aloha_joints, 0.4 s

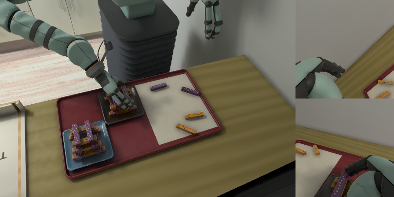R joints 33 87 -52 129 38 -31 111, 432 -237 917, 9 59 -80, 99 -13 1, 81, tips 13 -11 103, 18 89 104, 3 90 105. L joints 119 34 -75 91 114 -107 118, 490 -51 1186, 0 0 -100, -100 0 0, 81, tips 13 10 103, 18 -89 104, 3 -89 105. Torso joints 260. Camera 858 -378 1497, -53 28 -80, 42 91 5
[2.085, 0.592, -1.313, 1.588, 1.987, -1.874, 2.051, 1.00, 0.013, 0.010, 0.103, 0.018, -0.089, 0.104, 0.003, -0.089, 0.105, 0.571, 1.525, -0.915, 2.243, 0.667, -0.539, 1.934, 1.00, 0.013, -0.011, 0.103, 0.018, 0.089, 0.104, 0.003, 0.090, 0.105, 0.260]

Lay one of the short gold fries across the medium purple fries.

[2.085, 0.592, -1.313, 1.588, 1.987, -1.874, 2.051, 1.00, 0.013, 0.010, 0.103, 0.018, -0.089, 0.104, 0.003, -0.089, 0.105, 0.580, 1.529, -0.917, 2.244, 0.679, -0.540, 1.930, 1.00, 0.013, -0.011, 0.103, 0.018, 0.091, 0.104, 0.004, 0.090, 0.105, 0.260]
